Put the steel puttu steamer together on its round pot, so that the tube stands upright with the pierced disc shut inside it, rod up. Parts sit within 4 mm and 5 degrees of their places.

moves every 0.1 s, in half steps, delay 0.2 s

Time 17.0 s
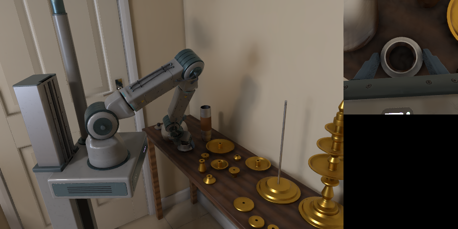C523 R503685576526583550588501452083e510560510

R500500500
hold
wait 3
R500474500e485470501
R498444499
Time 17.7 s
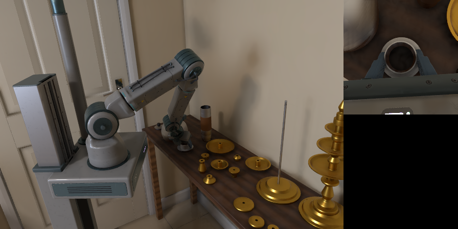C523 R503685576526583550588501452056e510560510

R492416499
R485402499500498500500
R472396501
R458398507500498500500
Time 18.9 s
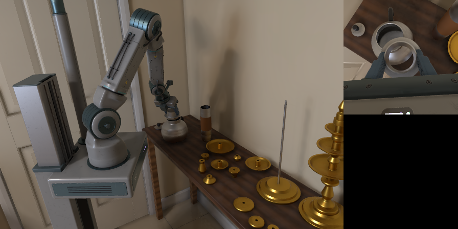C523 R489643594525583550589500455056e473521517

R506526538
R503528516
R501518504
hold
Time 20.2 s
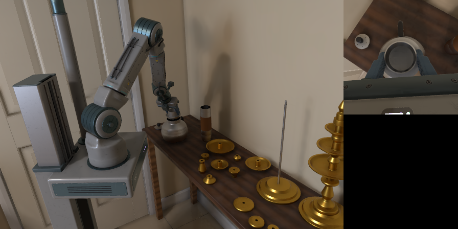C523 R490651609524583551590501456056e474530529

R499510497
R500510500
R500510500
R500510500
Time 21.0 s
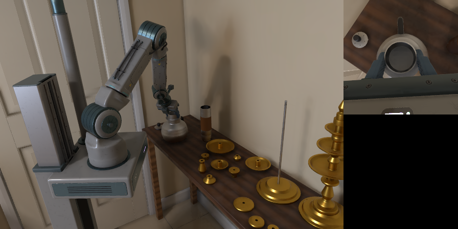C523 R490655609524583551590501456056e478534531

R500500500
hold
hold
hold
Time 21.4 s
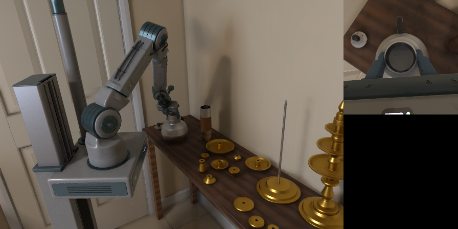C523 R490656609524583551590501456056e478535531

hold
hold
R498500499500500500519
hold
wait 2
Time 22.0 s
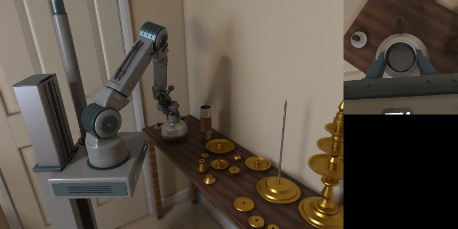C523 R490656609524583551590501456061e478535531

R500498500
R496484492
R491464482
R492442474500502500500
R499428477503506499503
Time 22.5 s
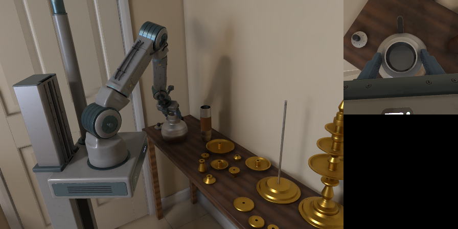C523 R490656609524583551590501456075e478534530

R520432477503508499500
R548444476501510498504
R575456472503514499500
R590464471503518497503
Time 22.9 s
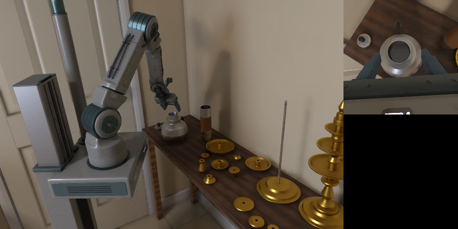C523 R490642604526582551589501453078e470523523

R599470468503520497500
R599470470503518497500
R594472471503516497500
R587476474503516497500
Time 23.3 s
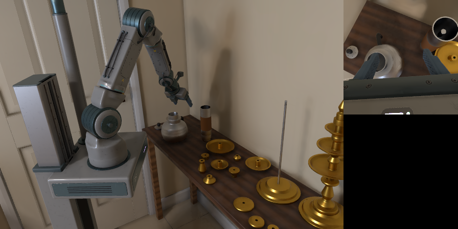C523 R508635598533581549582500443085e467519518

R570488481503512499500
R554502489501508498500
R541518497501506498500
R526530505
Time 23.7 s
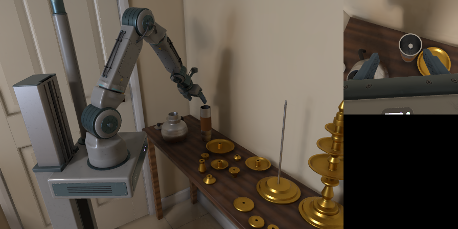C523 R525630593539579547576501435085e468519517

R513526506
hold
hold
hold
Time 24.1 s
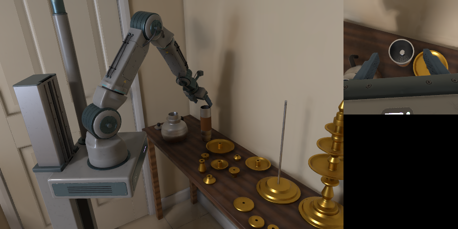C523 R532635593541579546574500433085e475523518

R505518504
R509538510
R513554513
R514556515e543544517
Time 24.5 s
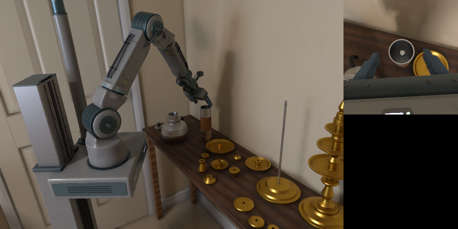C523 R532636594541579546574500433085e476524517

R513554513500502500500e536542518
R513546513e533540513
R509536510
R506524506
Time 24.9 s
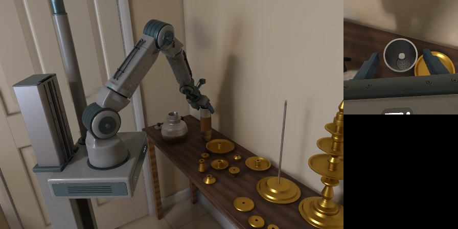C523 R534647597541579546574500433085e485533520

R501512503
hold
hold
R500500500500500500460
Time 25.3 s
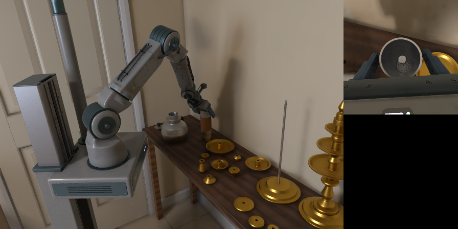C523 R536653598542579545574500432085e490538521

R500500500500500500460
R500500500500500500475
hold
hold
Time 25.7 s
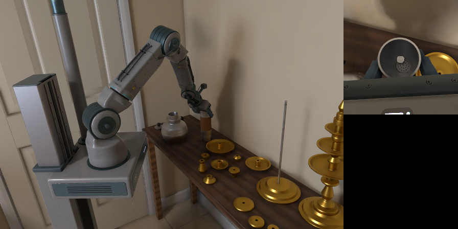C523 R536653598542579546574500432058e490538521

hold
hold
hold
R502500501
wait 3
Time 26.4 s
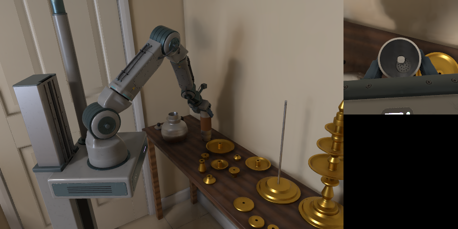C523 R536653598541579546574500432059e490538521

R500476500
R500450500500498500500
R493420502500494500500
R484406505500488500500
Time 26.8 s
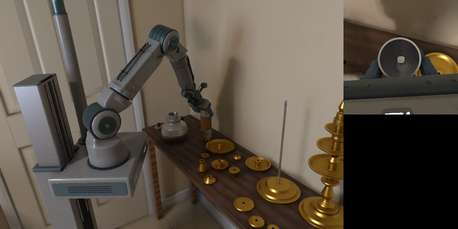C523 R536650598541579546574500432059e489537521

R469400511500482500500
R455404514501480498500
R443410519501478498500
R437416519500478500500
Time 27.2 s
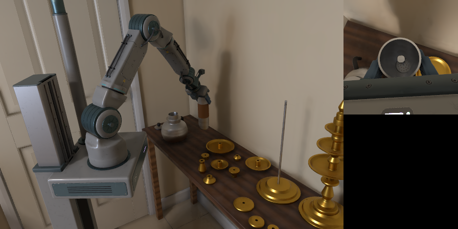C523 R532632600536579549580501440059e472525524

R430424521500476500500
R423430522500476500500
R418438523500476500500
R413446526502476501500
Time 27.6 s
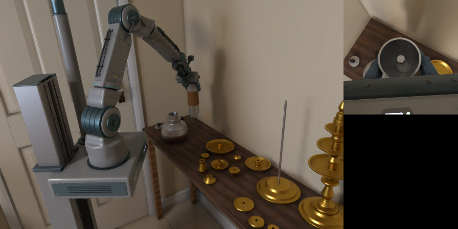C523 R518615604528579555589500454059e454516522

R411462525502480501500
R419478521500484500500
R432498519500488500500
R449514514500492500500
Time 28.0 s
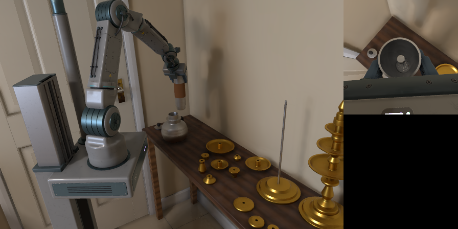C523 R500606608519579559595501468059e445511517

R470526507500496500500
R489526502
R498518499
hold
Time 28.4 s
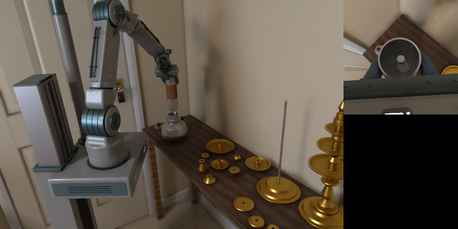C523 R491609611516579559596500473059e442510516

hold
hold
hold
R498502499
R496506499
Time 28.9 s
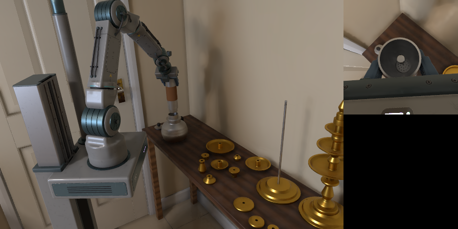C523 R491610611516579559596500473059e444511517

R496510499
R498510499
R499510497
R499510497
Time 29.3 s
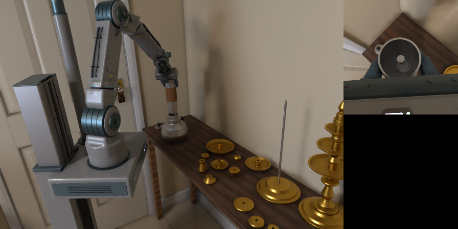C523 R490612611516579559596500473059e444511517

R498510499
R500510500
R500508500
R501508498
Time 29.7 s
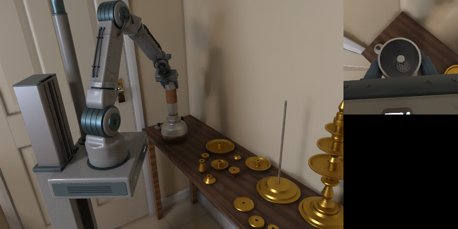C523 R490614611516579559596500473059e446511518

R501508498
R501510498
R498510499
R499510497
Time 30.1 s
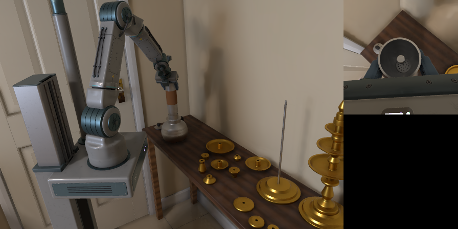C523 R490616611516579559596500473059e448512518

R501510498
R501510498
R500508500
R500508500
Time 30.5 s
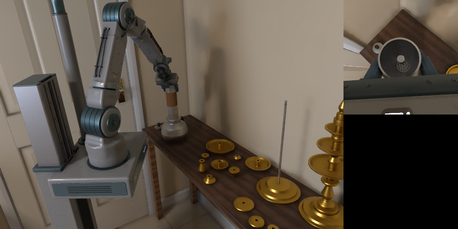C523 R490619611516579559596500473059e450513519

hold
R500498500
R500498500
hold
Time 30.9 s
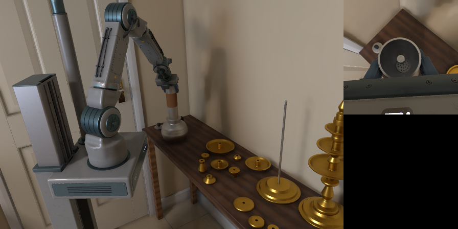C523 R490620611516579560596500473059e452513519

hold
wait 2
R498500499500500500519
hold
hold
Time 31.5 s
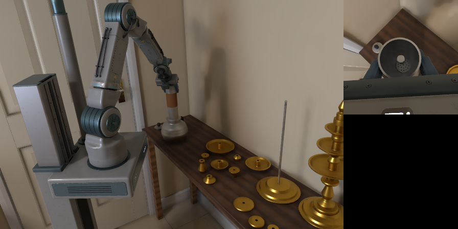C523 R490620611516579560596500473059e451513519

hold
R499494496
R495478484
R491458471
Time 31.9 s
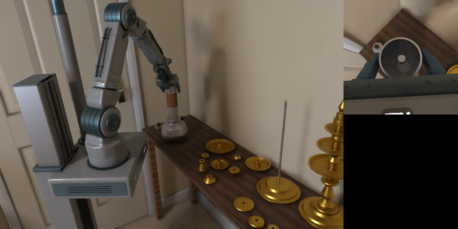C523 R490620611516579559596500473078e451513519

R489440463
R488434460
R485444463500504500500
R478466465500506500497
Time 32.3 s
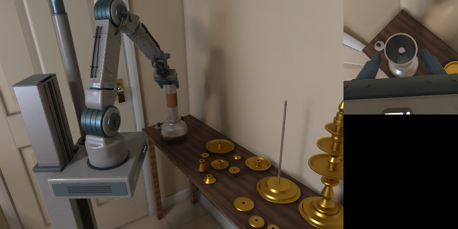C523 R488610605516579560596500473078e445509513

R465500467500510500500
R455530466500512500497
R454548474500512500500
R460554480500512500500
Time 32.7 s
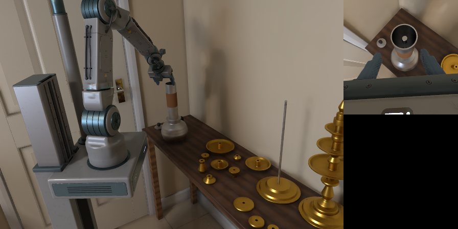C523 R483606597520579559595500468072e437505504

R463560485498514499496
R457572496500516500500
R452582511500518500496e550526559
R454588529500522500500e545540585
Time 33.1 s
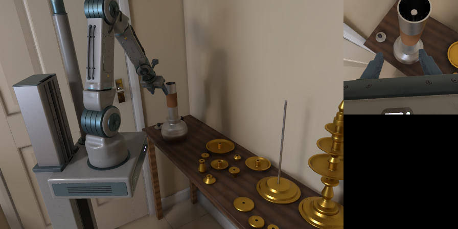C523 R474617594526579556591500459068e439505504

R461588542500522500496e533550602
R465584554500522500500
R473580562500522500496
R480574571500522500500
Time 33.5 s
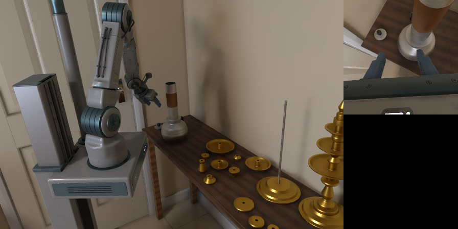C523 R465635600534578552584500446060e448513520

R484568577500522500496
R490564581501522498500
R493562584501520498496
R496558585502520501500
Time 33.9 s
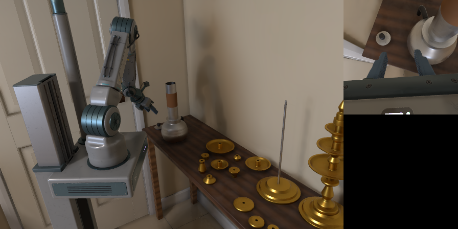C523 R461650615542579546574500433052e449527542

R499554584502518501500
R500550576500514500500
R502546564501510498500
R506542544503506499500
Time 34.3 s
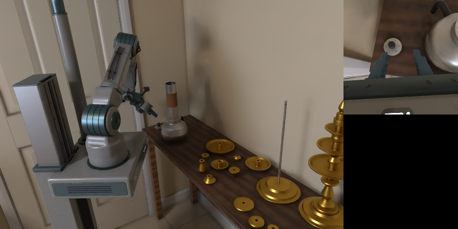C523 R460663633548578539564500423048e447545557

R508536526
R507520511
R503506505
R500500500500500500500
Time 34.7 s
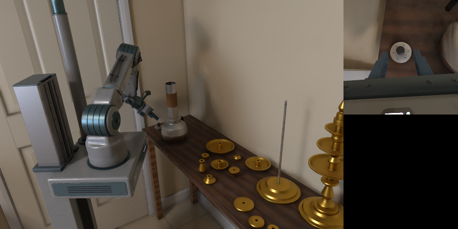C523 R461671641550578538561500420048e446557564

hold
hold
R508516507
R516536514502500501500
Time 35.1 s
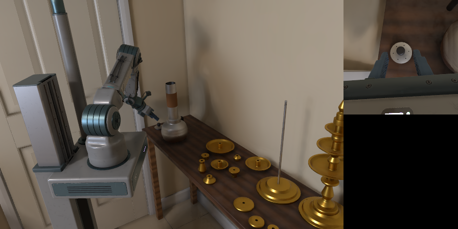C523 R461672641550578538561500420048e447558565

R521552518
R520550515
R516542510
R511530506
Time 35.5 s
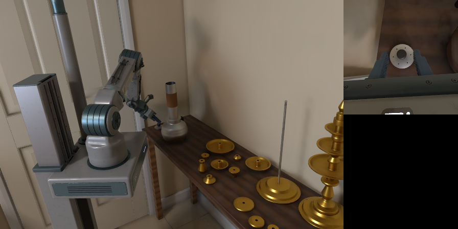C523 R464679644550578538560500420048e448564567

R505516504
hold
hold
R499498497500500500461
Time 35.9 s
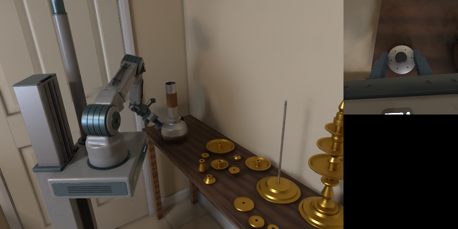C523 R466685646550578538560500420048e448571569

hold
hold
R500500500
hold
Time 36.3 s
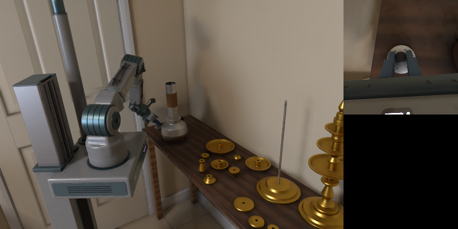C523 R466685645550578538560500420020e448571569

hold
R500474500e496478494
R500446500e496456486
R504416499
R510402497
R515392499499498502500
